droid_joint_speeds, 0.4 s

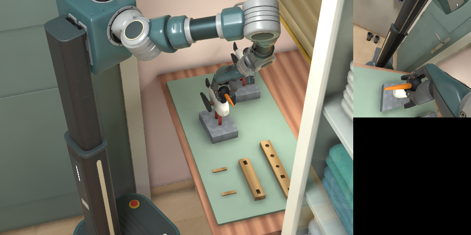R joints -59 131 13 110 -23 47 49, 340 -220 999, -1 6 -100, -59 80 5, 12, tips 14 31 124, 26 58 126, 5 58 125, -10 43 56, -22 41 51. Torso joints 849. Base. Camera -657 -1237 2290, 44 56 -70, 77 -64 -3

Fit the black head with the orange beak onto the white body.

[0.00, 0.00, 0.00, 0.00, 0.00, 0.00, 0.00, 0.76, 0.000, -0.018, -0.001, -0.003, 0.021, -0.002, 0.000, 0.019, 0.000, -0.002, -0.001, 0.003, 0.000, 0.000, 0.000, 0.001, 0.000, 0.000, -0.002]
